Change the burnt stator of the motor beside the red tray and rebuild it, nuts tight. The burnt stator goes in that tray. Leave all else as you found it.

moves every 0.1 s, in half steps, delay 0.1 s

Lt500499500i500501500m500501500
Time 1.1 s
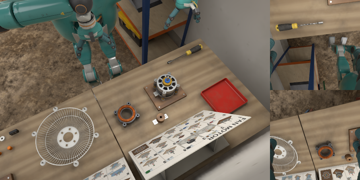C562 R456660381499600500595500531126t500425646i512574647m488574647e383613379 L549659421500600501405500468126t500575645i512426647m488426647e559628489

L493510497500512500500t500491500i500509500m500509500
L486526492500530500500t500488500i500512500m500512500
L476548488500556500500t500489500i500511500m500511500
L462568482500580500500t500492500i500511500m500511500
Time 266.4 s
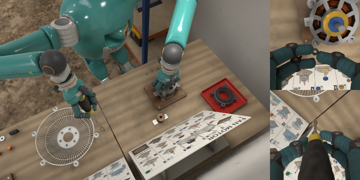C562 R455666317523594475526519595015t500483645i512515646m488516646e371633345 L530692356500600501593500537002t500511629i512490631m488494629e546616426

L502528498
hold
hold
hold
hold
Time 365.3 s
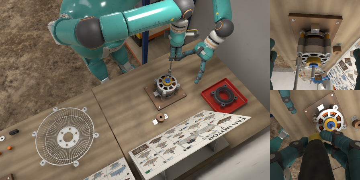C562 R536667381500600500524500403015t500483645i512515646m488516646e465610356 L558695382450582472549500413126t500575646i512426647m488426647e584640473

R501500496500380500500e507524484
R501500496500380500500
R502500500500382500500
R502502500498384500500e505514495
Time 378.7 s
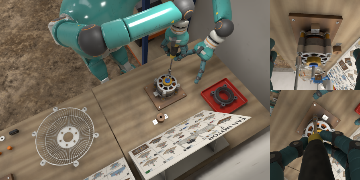C562 R536668380500600500592500461015t500483645i512515646m488516646e466614353 L558695383450582472549500413126t500575646i512426647m488426647e584639473

hold
hold
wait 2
R500506500
R498510498
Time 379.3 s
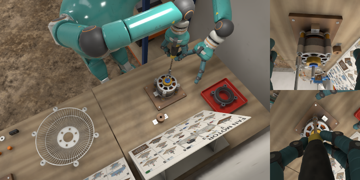C562 R536667380500600500595500467015t500483645i512515646m488516646e467614353 L558695382450582472549500413126t500575646i512426647m488426647e584639473

R498510498
R500508500
R500506500
hold
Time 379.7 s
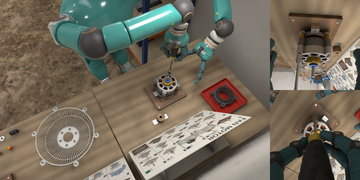C562 R536669380500600500594500467015t500483645i512515646m488516646e467615352 L558695382450582472549500413126t500575646i512426647m488426647e584639473

hold
hold
hold
R498500500500542500500e495486507
R498500502500582500500
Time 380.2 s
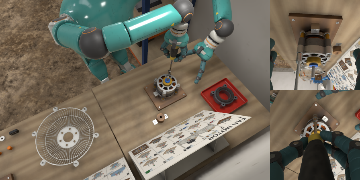C562 R536670380500600500590500456015t500483645i512515646m488516646e466614353 L558695382450582472549500413126t500575646i512426647m488426647e584640473

R498500502500596502500
R498500502500596502500e494478513
R498500502500586500500
R499500504500576500500
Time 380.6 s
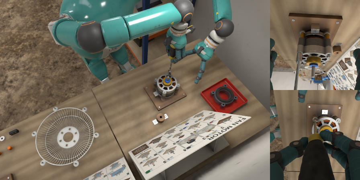C562 R536670380499600500548500412015t500483645i512515646m488516646e466611355 L558695382450582472549500413126t500575646i512426647m488426647e584639473

R499500504500572500500e494482513
R498500502500566500500
R500500502500540500500
R500500500500514500500
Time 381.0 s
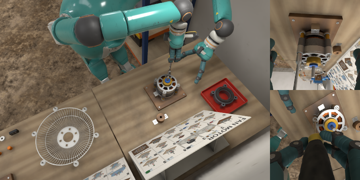C562 R536670381500600500500500400015t500484645i512515646m488516646e465607357 L558695383450582472549500413126t500575646i512426647m488426647e584639473

hold
hold
hold
R500500498500472500500
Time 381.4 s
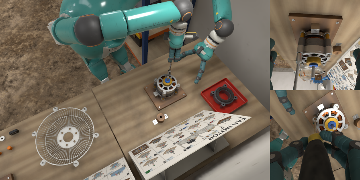C562 R536670381500600500498500400015t500484645i512515646m488516646e465607358 L558695382450582472549500413126t500575646i512426647m488426647e584639473

R500500498500448500500
R500498500500460500500
R500494500
R498492500
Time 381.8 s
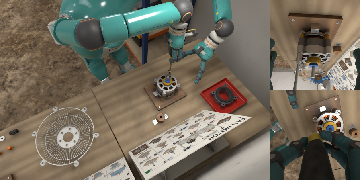C562 R536670381500600500523500403015t500483645i512516646m488516646e465609356 L558695382450582472549500413126t500575646i512426647m488426647e584639473

R498488500500500500500
R500480502t500518492i500485494e497488509
R498478498500492500500e495488507
R492486487500452500500e492504489
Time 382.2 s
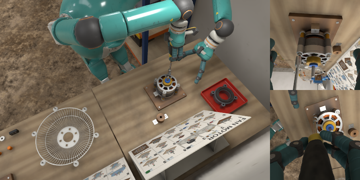C562 R535667381500600500524500403015t500483645i512515646m488516646e465608357 L558695382450582472549500413126t500575646i512426647m488426647e584639473

R483492475500412500500e485518472
R473494460500392500500e475522460
R467494449500388500500e468524455
R463492444498388500500e464524456
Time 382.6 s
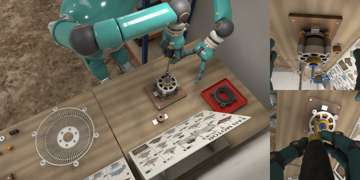C562 R531665374500600500578500437015t500483645i512515646m488516646e461611352 L558695382450582472549500413126t500575646i512426647m488426647e584640473

R468494445498388500500e467526461
R490494453500386500500e485526474
R514498465500388500500e512526490
R544502482498388500500e540526509
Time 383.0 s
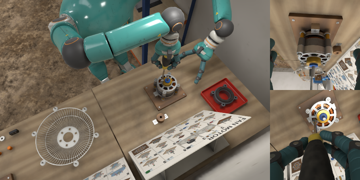C562 R527664363501600500596499526015t500483645i512515646m488516646e456617343 L558695382450582472549500413126t500575646i512426647m488426647e584639473

R564506497498386500500e561526526
R570506508498386500500e569524536
R567502510498386500500e564520541
R553504511498388500500e549520536
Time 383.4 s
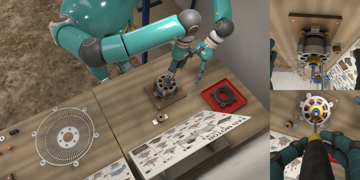C562 R540665363500600500554500584015t500483645i512515646m488516646e466622348 L558695382450582472549500413126t500575646i512426647m488426647e584639473

R538502509500390498500e535514526
R519504505500406498500e521510513
R507498503500426498500
R500500502500448500500
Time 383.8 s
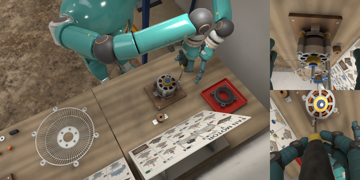C562 R547665364500600500483500598015t500483645i512515646m488516646e475625354 L558695382450582472549500413126t500575646i512426647m488426647e584639473

R498498502500468500500
R500500502498484498500
R500500500
R500500500500500500500
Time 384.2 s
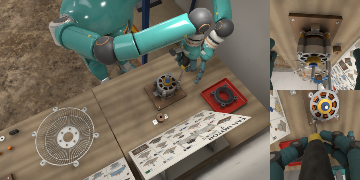C562 R547665365500600500462500592015t500483645i512515646m488516646e475626354 L558695382450582472549500413126t500575646i512426647m488426647e584639473

hold
R500498500
hold
hold
hold
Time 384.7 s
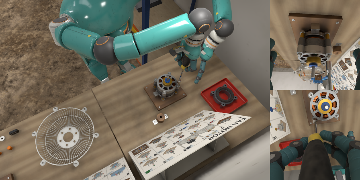C562 R547665365500600500462500593015t500483645i512515646m488516646e475626354 L558695382450582472549500413126t500575646i512426647m488426647e584640473

R502506500500496500500
R502512502500492500500
R502512502
R502510500500498500500
R500508500
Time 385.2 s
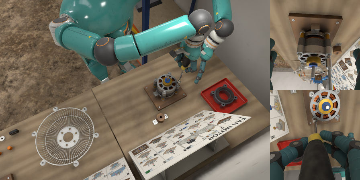C562 R547667365500600500459500591015t500483645i512515646m488516646e475627353 L558695382450582472549500413126t500575646i512426647m488426647e584640473

R500508500
R500504500
R500502500
hold
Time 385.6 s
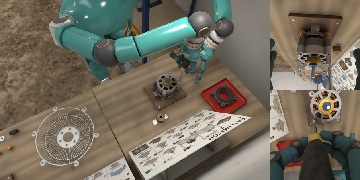C562 R547669365500600500459500591015t500483645i512515646m488516646e475628353 L558695382450582472549500413126t500575646i512426647m488426647e584640473

hold
hold
R500500498500546500500
R499500496500592500500e496486503
R499498496502610500500
